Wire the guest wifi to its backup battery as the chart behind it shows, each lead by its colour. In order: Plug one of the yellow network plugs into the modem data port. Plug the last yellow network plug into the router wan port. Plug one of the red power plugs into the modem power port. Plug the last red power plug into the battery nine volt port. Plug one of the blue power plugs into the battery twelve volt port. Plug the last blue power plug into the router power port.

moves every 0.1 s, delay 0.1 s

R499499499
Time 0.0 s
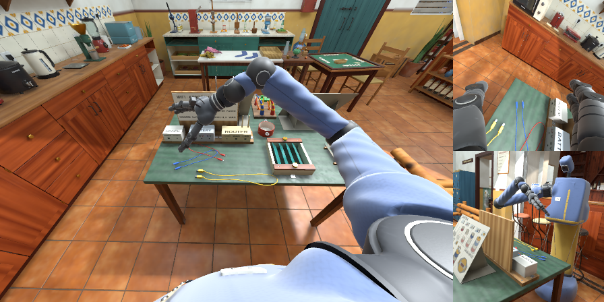C546 R450589373417555500475462589152t500408677i515590678m485590678e614594364

B500502499
B500508496
B501516492
B501524489
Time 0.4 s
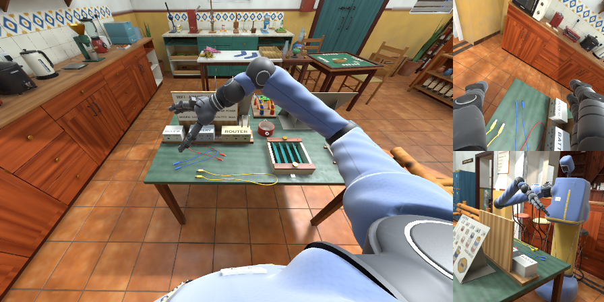C546 R450589373417555500475462589152t500408677i515590678m485590678e613594364

B502531485
B502538481
B502545478
B503551476
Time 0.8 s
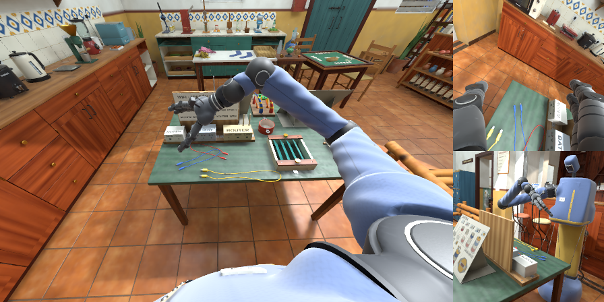C546 R450589373417555500475462589152t500408677i515590678m485590678e613594364

B504557473
B504561470
B504565469
B504568468
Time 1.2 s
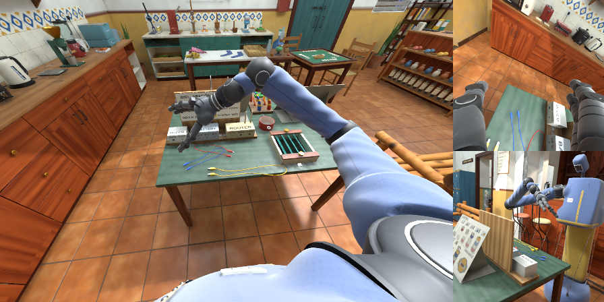C546 R450589373417555500475462589152t500408677i515590678m485590678e614594364

B505569466
B505570466
R500499499 B504570466
B504569467
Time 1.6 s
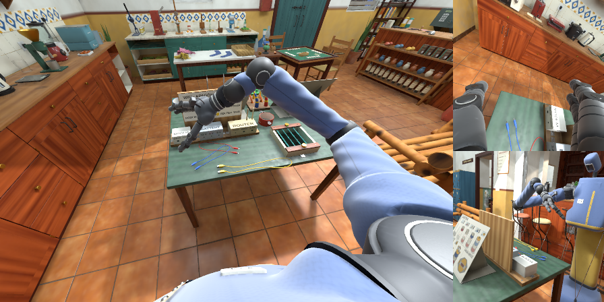C546 R450589373417555500475463589152t500408677i515590678m485590678e614594364

B505567468
B505565469
B504561470
B503556473
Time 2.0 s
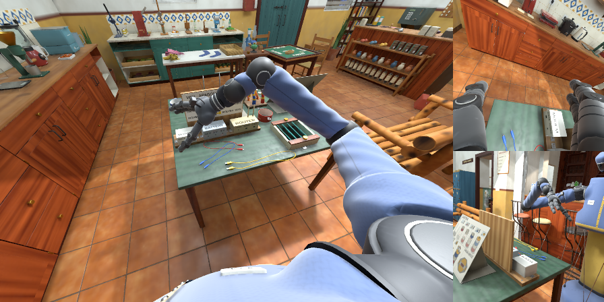C546 R451589373417556500475463589152t500408677i515590678m485590678e615594364

B503551476
B503545478
B502538481
B501531485
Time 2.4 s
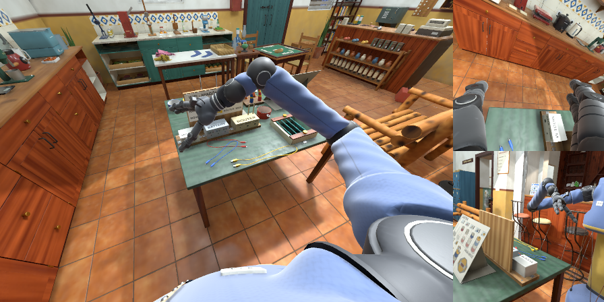C546 R451589373417556500475463589152t500408677i515590678m485590678e615594364

B501523489
B501515493
B501508497
hold
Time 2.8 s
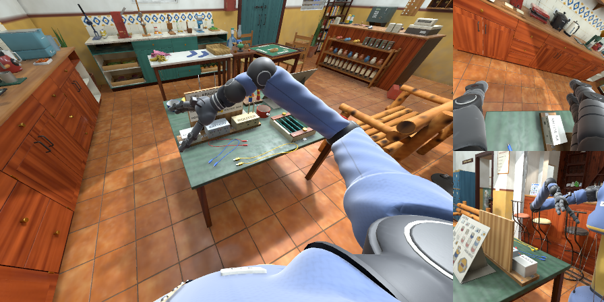C546 R451589373417555500475462589152t500408677i515590678m485590678e615594364

hold
hold
hold
hold
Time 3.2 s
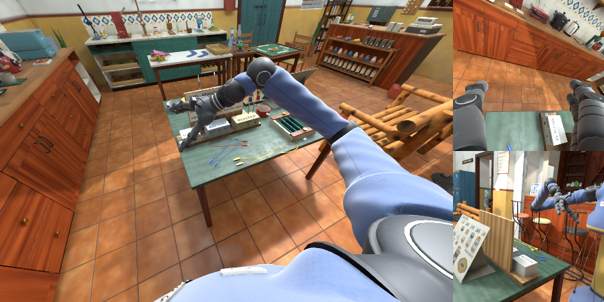C546 R450589373417555500475462589152t500408677i515590678m485590678e614594364

hold
hold
hold
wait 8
R502501499503498499500t500506500i500494500m500494500
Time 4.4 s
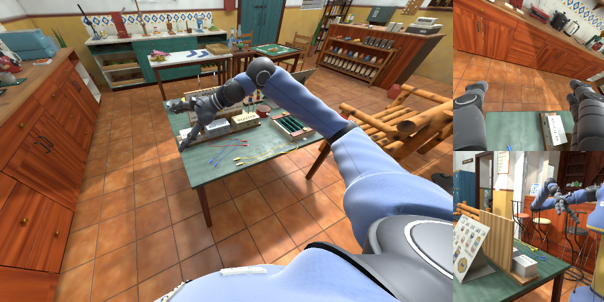C546 R450589373417555500475462589152t500408677i515590678m485590678e614594364

R505504500506496498500t500512500i500488500m500488500
R509507501511493496500t500511500i500489500m500489500
R512510502515491495500t500509499i500490499m500490499
R514512503517489494500t500507499i500490499m500490499
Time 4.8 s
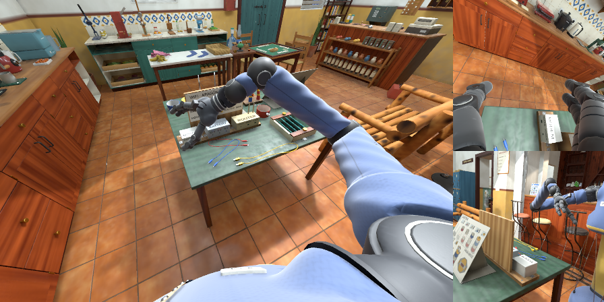C546 R454592373419559500466453581136t500420677i515578679m485578679e617592363

R515513503518488494500t500506500i500489500m500489500
R515513503517487494500t500506500i500488500m500488500
R515512503517487493500t500507500i500488500m500488500
R515513503517487493500t500508500i500488500m500488500
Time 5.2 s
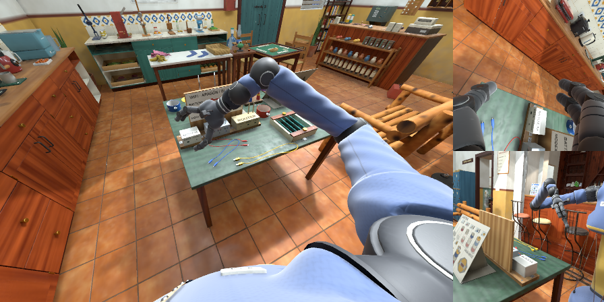C546 R461598375424565502448438559114t500428677i515564678m485564678e621588362

R515513503516487493500t500508500i500488500m500488500e510489497
R515513503516486493500t500508500i500488500m500488500e515478497
R516513503516486492500t500509500i500488495m500488495e517476497
R516513502515485492500t500509500i500488490m500488490e512486497
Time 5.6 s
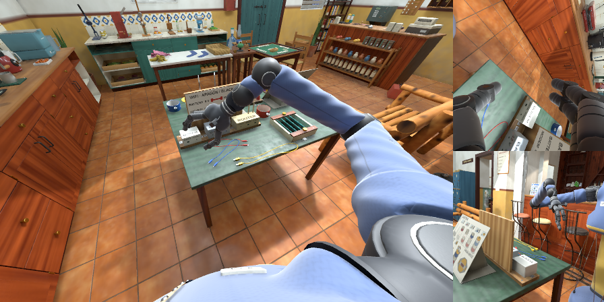C546 R468605377431572504432433529089t500438677i515550678m485550678e626581361

R515513503515485493500t500510500i500487483m500487483e509493496
R515513503514485493500t500509500i500488487m500488487e510489496
R515513503514484492500t500511493i500489492m500489492e510479498
R515513503514484492500t500512489i500490498m500490498e509481498
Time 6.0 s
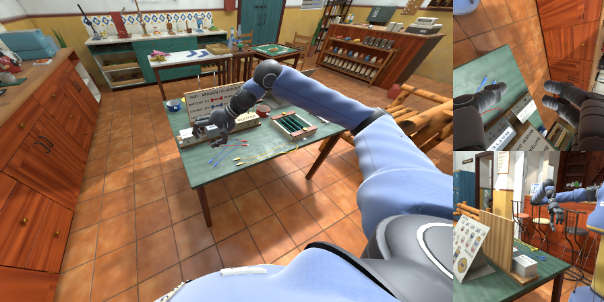C546 R475611379438578506422438498061t500449677i515533661m485533661e630575360

R515513503513484492500t500512484i500494499m500494499e506488498
R516513503513484492500t500512488i500495500m500495500e509482497
R515513503513483492500t500510493i500496500m500496500e510480497
R515512503512483492500t500508498i500497500m500497500
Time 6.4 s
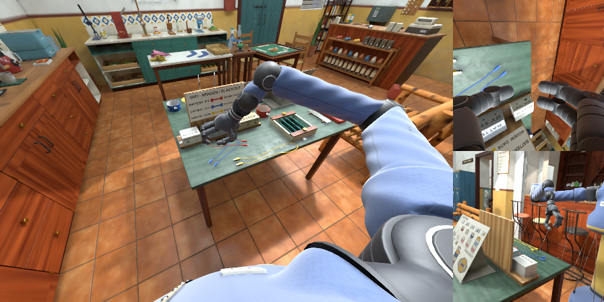C546 R483618381446584508420451466036t500466660i515525660m485525660e633567359

R515512503511484492500t500506500
R515513503511483492500t500505500e505486498
R515513503511482491500t500504499i500499499m500499499e505481499
R515512504511482491500t500507497i500496498m500496498e504488499
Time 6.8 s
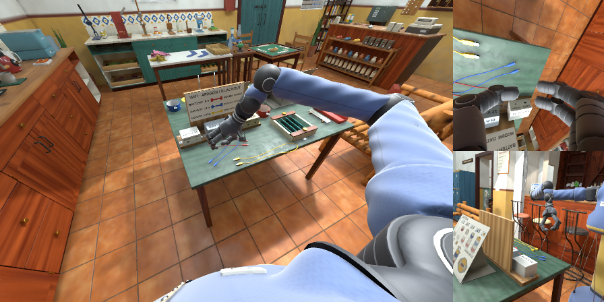C546 R490624383454588509428469438027t500473659i515523660m485523660e634561359

R515513503510482492500t500501499i500498499m500498499e504489498
R515513503509482492500t500504498i500496499m500496499e504485498
R515512504509482491500t500499501i500502501m500502501e501489500
R515513503509481491500e501490500
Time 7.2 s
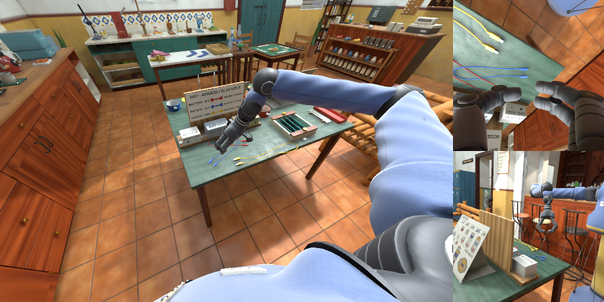C546 R497631385462592511446488417019t500478657i515519659m485519659e635557359

R515514502508481491500e501486500
R516512503508481491500t500499501e499486501
R515513503507481491500e499491501
R515514503507481491500e499489501
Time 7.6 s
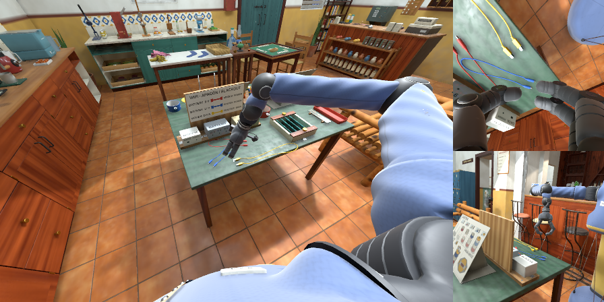C546 R504637387471595512472504404023t500477658i515522660m485522660e634551359

R515513504507481491500e498485501
R515513503506480490500
R515513503505480490500e495491503
R515512503504481491500e496485502
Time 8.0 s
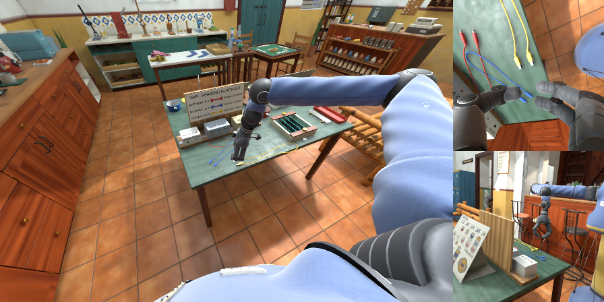C546 R511644388481597514504515401023t500476658i515522660m485522660e633545361

R515512503504481491500e496490502
R514514502504482491500
R512516502503484492500
R509521501502489494500
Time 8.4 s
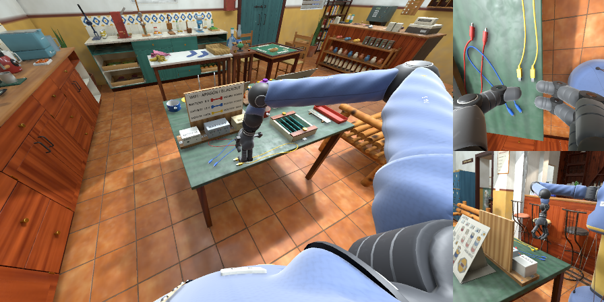C546 R518651390489598515533518407023t500476658i515522660m485522660e631543362

R505523500501494497500
R501519500501497498500
R500512499
R499505499
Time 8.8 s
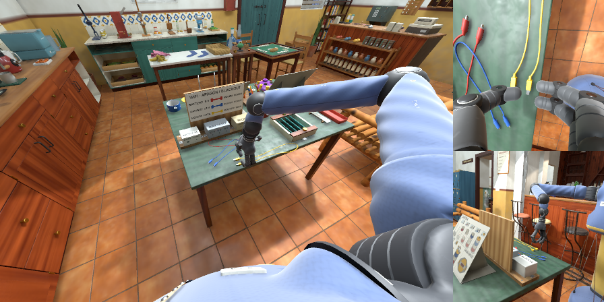C546 R520660391493599515543517411023t500476658i515522660m485522660e629548363

hold
hold
hold
hold
R499497498
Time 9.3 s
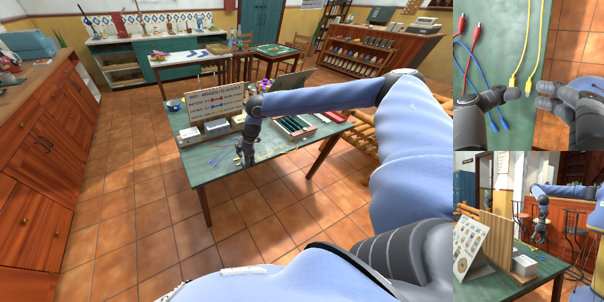C546 R521661391493599516542517411023t500476658i515522660m485522660e629548363

R498497498
R498497498
hold
hold
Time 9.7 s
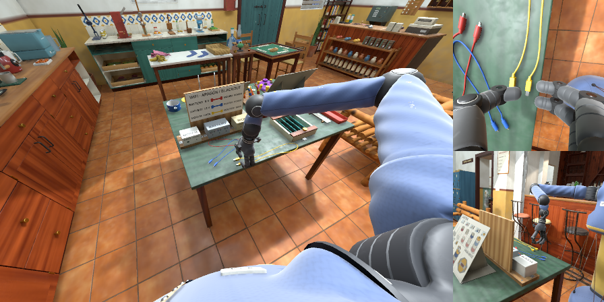C546 R520660391493599516542517411023t500476658i515522660m485522660e629548363

R499503500500501500500t500501500i500499500m500499500
R498508501500503500500e498503502
R497515502500505500500
R496519503501505500500
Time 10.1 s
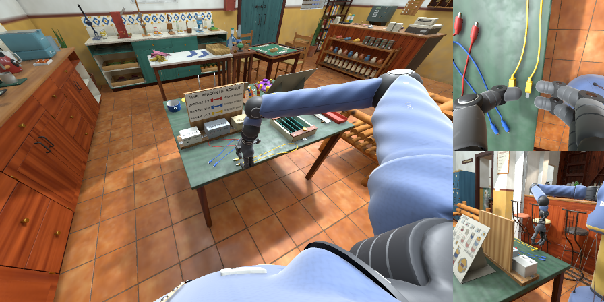C546 R520665392493599516539517409022t500477658i515521660m485521660e627550364

R498520501501504500500
R499515500
R500509499
R499504499t500499501
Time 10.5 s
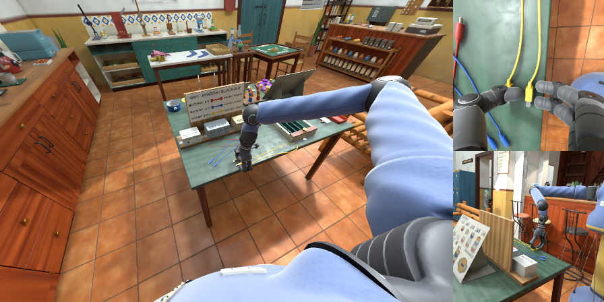C546 R519672392494598517535518408021t500478657i515521660m485521660e626554365

hold
Rt500498502
Rt500497503
R500502499
Rt500497504
R500501499t500496504
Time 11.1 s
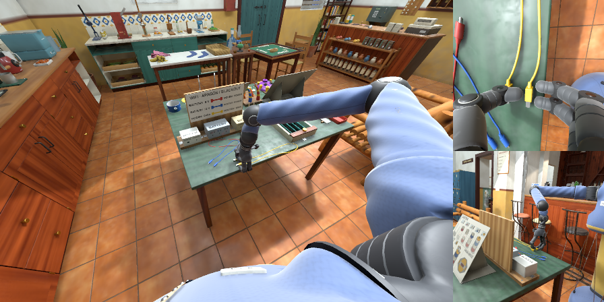C546 R519672392493598518535519408020t500478657i515521660m485521660e626555365

R500500499
R500500499
Rt500502502i500496501m500496501
R499499500t500504501
Rt500505500i500495500m500495500
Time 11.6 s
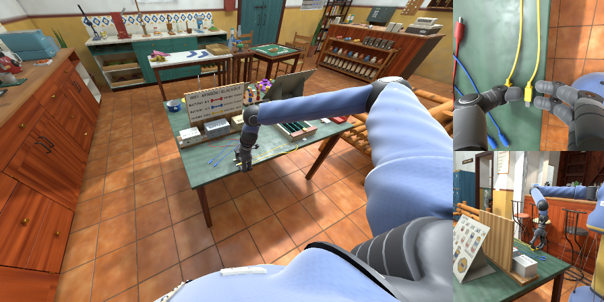C546 R519672392493598517535519408017t500480659i515519660m485519660e626554365

Rt500504500i500495500m500495500
R500499498t500503500i500495500m500495500
Rt500503500i500495500m500495500
Rt500498500i500495500m500500499
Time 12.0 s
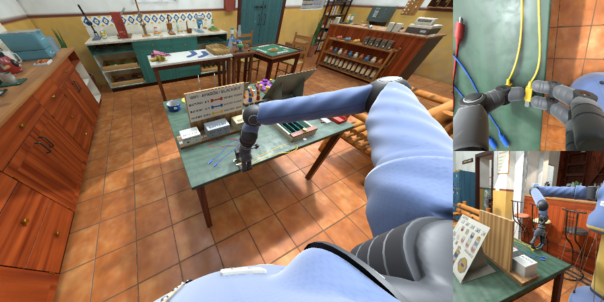C546 R519672392494598517535518408008t500483659i515514661m485514661e626554365

Rt500503498i500497498m500497498
Rt500511493i500492495m500491495
Rt500518489i500488492m500486492
R499499499t500514492i500489494m500488494
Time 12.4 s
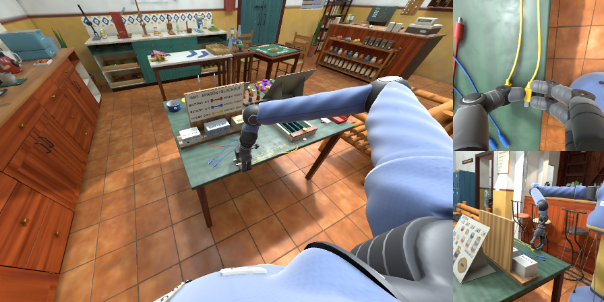C546 R519672392494598517535518408005t500485657i515512660m485514660e626554365

Rm500487494
Rt500513492i500488493m500487493
R499500499t500515492i500487493m500486493
Rt500516491i500486492m500485492
Rt500517489i500485491m500484491
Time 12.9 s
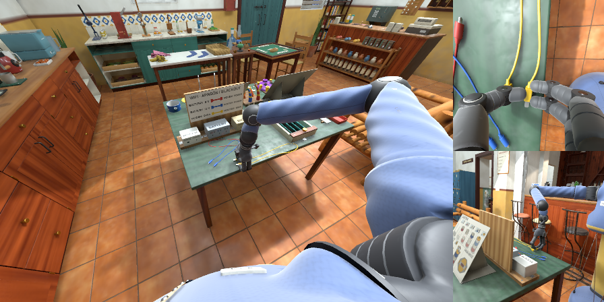C546 R519672392494598517535518408005t500485657i515512660m485514660e626554365

Rt500519488i500484490m500482490
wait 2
R499496499
R500491499
R500485499
R499481499
